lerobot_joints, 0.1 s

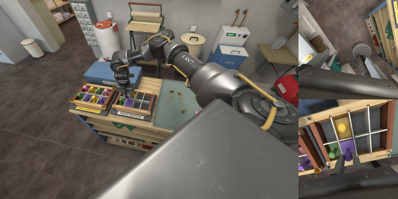R joints 87 19 -114 72 -65 5 14, 594 -211 991, 0 0 -100, -75 -66 0, 24. L joints -15 134 20 108 -74 39 127, 414 481 1359, 0 0 -100, 0 -100 0, 110. Torso joints 919. Base. Head -36 53. Camera 110 -44 1607, 49 -36 -80, -59 -81 0
{"right_j1.pos": 86.9, "right_j2.pos": 19.1, "right_j3.pos": -114.2, "right_j4.pos": 72.3, "right_j5.pos": -65.0, "right_j6.pos": 4.6, "right_j7.pos": 13.9, "right_grip.pos": 22, "left_j1.pos": -14.9, "left_j2.pos": 133.9, "left_j3.pos": 19.5, "left_j4.pos": 108.0, "left_j5.pos": -73.7, "left_j6.pos": 39.4, "left_j7.pos": 127.5, "left_grip.pos": 100, "t1.pos": 919.1, "forward.pos": 0.0, "left.pos": 0.0, "turn_left.pos": 0.0, "pan.pos": -36.1, "tilt.pos": 52.8}

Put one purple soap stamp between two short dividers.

{"right_j1.pos": 86.7, "right_j2.pos": 19.2, "right_j3.pos": -114.2, "right_j4.pos": 72.4, "right_j5.pos": -64.8, "right_j6.pos": 4.4, "right_j7.pos": 13.8, "right_grip.pos": 16, "left_j1.pos": -14.9, "left_j2.pos": 133.9, "left_j3.pos": 19.6, "left_j4.pos": 108.1, "left_j5.pos": -73.7, "left_j6.pos": 39.4, "left_j7.pos": 127.6, "left_grip.pos": 100, "t1.pos": 919.1, "forward.pos": 0.0, "left.pos": 0.0, "turn_left.pos": 0.0, "pan.pos": -36.1, "tilt.pos": 52.8}
